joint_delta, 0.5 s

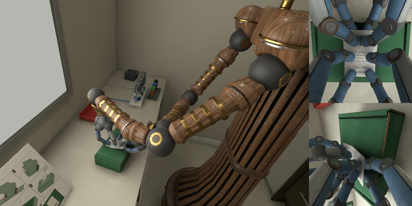R joints -15 27 -60 87 -21 -92 -60, 603 229 100, 71 -7 -70, -44 73 -52, 12, tips 0 -16 179, 16 1 179, -1 16 179, -16 0 179. L joints 36 52 -75 76 59 -108 -14, 673 224 100, -30 2 -95, -61 76 21, 39, tips 0 30 179, 30 0 179, -1 -29 178, -29 0 179. Torso joints 529. Base. Camera 378 876 846, 11 -82 -56, -97 -21 12

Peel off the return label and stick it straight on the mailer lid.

R499499499503500498500502t500500500i500499500m501501500r500500500 L497499499492500503497507t500500500i500500500m497493503r491497504 B500500500
